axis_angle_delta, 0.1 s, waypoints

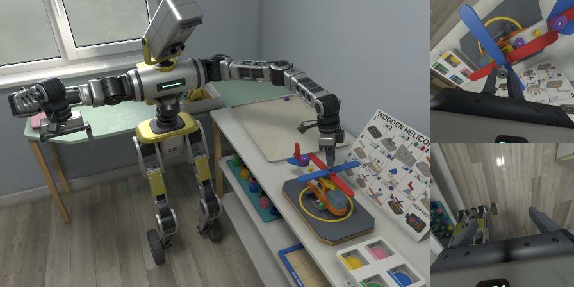R 330 -399 339, 0 0 -100, 0 -100 0, 110. L 615 390 219, 15 13 -98, -64 76 0, 23. Base. Camera 1280 -310 917, -76 32 -57, 41 91 -4

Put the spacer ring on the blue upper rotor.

right position: 0.0 0.0 0.0
left position: 0.0 0.0 -0.1; gripper: 0.0
base: 0.1 0.0 0.0
